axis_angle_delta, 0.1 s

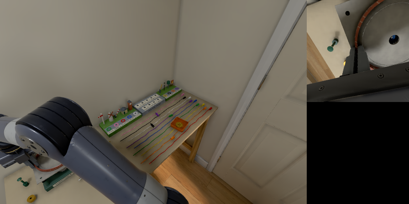R 543 277 878, 0 1 -100, 4 -100 -1, 4. Base. Camera 6 97 1428, 59 -52 -62, -66 -75 0

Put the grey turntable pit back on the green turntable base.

position: 0.0 0.0 -0.4; rotation: -0.99 -0.11 0.08 0.2; gripper: 0.0
base: 0.0 0.0 0.0
